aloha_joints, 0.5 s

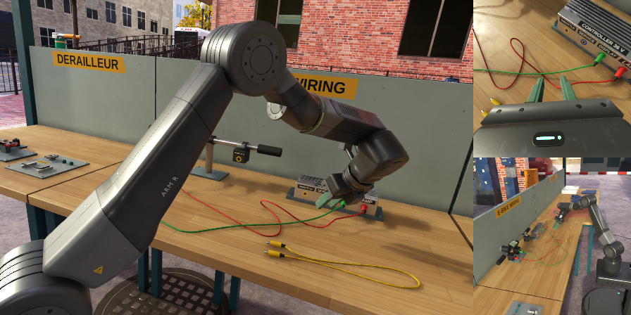R joints 38 47 54 38 76 -91, 616 -325 881, 43 42 -80, 70 -71 0, 32. Torso joints 312. Base. Camera -145 -336 1208, 90 33 -30, 37 -93 9
[0.655, 0.827, 0.944, 0.662, 1.324, -1.585, 0.29, 0.312, 0.000, 0.000, 0.000]

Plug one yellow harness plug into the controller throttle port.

[0.666, 0.847, 0.917, 0.630, 1.565, -1.886, 0.29, 0.312, 0.000, 0.000, 0.000]
